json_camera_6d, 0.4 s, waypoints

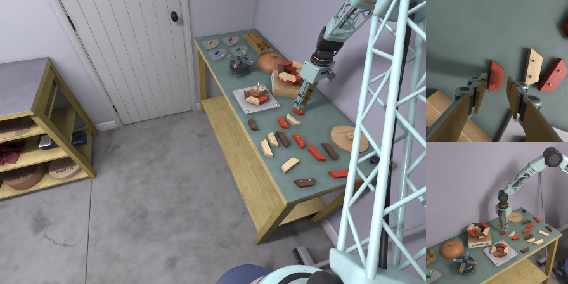R 477 -212 1087, -1 62 79, -84 42 -34, 40. Base. Camera 795, 0 -62 -79
{"arm": {"position": [0.477, -0.212, 1.087], "rotation": [0.546, 0.663, -0.513, -0.838, 0.424, -0.343], "gripper": 0.040}, "base": [0.000, 0.000, 0.000]}

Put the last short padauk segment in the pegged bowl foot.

{"arm": {"position": [0.477, -0.186, 1.120], "rotation": [0.548, 0.656, -0.519, -0.836, 0.431, -0.339], "gripper": 0.040}, "base": [0.000, 0.000, 0.000]}
